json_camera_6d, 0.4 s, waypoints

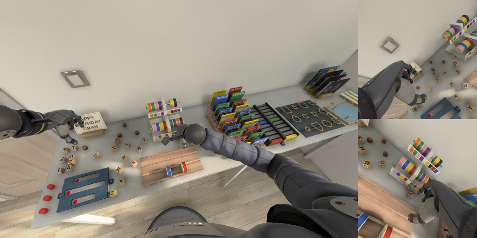R 14 108 661, 1 66 75, -28 -72 63, 40, tips 15 9 125, 15 84 126, 6 44 74, -10 40 66, -22 39 59. L -368 51 480, 0 64 77, 13 76 -64, 38, tips 15 -10 124, 15 -83 125, 6 -43 74, -10 -41 66, -22 -40 59. Base. Camera 1507, 0 -64 -77
{"right": {"position": [0.014, 0.108, 0.661], "rotation": [-0.960, 0.218, -0.179, -0.281, -0.720, 0.635], "gripper": 0.040, "thumb": [0.015, 0.009, 0.125], "index": [0.015, 0.084, 0.126], "middle": [0.006, 0.044, 0.074], "ring": [-0.010, 0.040, 0.066], "little": [-0.022, 0.039, 0.059]}, "left": {"position": [-0.368, 0.051, 0.480], "rotation": [0.992, -0.100, 0.081, 0.129, 0.762, -0.635], "gripper": 0.038, "thumb": [0.015, -0.010, 0.124], "index": [0.015, -0.083, 0.125], "middle": [0.006, -0.043, 0.074], "ring": [-0.010, -0.041, 0.066], "little": [-0.022, -0.040, 0.059]}, "base": [0.000, 0.000, 0.000]}

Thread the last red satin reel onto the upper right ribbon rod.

{"right": {"position": [0.029, 0.222, 0.647], "rotation": [-0.960, 0.214, -0.181, -0.280, -0.737, 0.615], "gripper": 0.040, "thumb": [0.015, 0.009, 0.125], "index": [0.015, 0.085, 0.126], "middle": [0.006, 0.044, 0.074], "ring": [-0.010, 0.040, 0.066], "little": [-0.021, 0.039, 0.058]}, "left": {"position": [-0.367, 0.051, 0.480], "rotation": [0.992, -0.100, 0.082, 0.129, 0.762, -0.635], "gripper": 0.039, "thumb": [0.015, -0.011, 0.124], "index": [0.015, -0.083, 0.125], "middle": [0.006, -0.043, 0.075], "ring": [-0.010, -0.040, 0.065], "little": [-0.021, -0.040, 0.059]}, "base": [0.000, 0.000, 0.000]}
